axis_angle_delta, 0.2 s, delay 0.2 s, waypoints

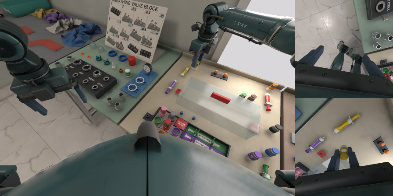R 597 -239 961, 1 -1 -100, 53 -84 2, 23. L 325 269 998, -1 0 -100, 41 -91 -1, 110. Base. Head 0 52. Camera 104 0 1315, 62 0 -79, 0 -100 0

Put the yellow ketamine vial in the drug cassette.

right position: -8.9 6.8 1.0; rotation: 0.01 0.02 1.00 20.5; gripper: 1.8
left rotation: -0.44 -0.07 -0.90 0.7
base: 0.0 0.0 0.0
head: 0.0 -0.1
